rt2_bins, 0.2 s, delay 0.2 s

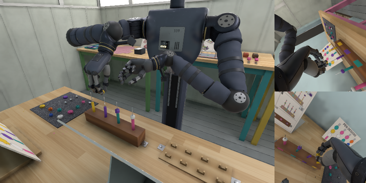R 507 -146 164, 0 -1 -100, 99 -13 0, 6, tips 16 34 124, 23 56 125, 6 55 125, -10 42 56, -22 42 51. L 408 -97 169, 96 -11 -26, 12 99 0, 28, tips 15 -25 124, 24 -69 126, 6 -68 125, -10 -40 66, -21 -39 60. Base. Camera 885 204 407, -79 -41 -46, -45 89 -3

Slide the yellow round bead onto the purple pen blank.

0 128 129 128 128 128 128 255 128 128 128 128 128 128 128 128 128 128 128 128 128 128 128 128 128 128 128 128 128 180 128 128 128 128 128 128 128 128 128 128 128 128 128 128 128 128 128 128
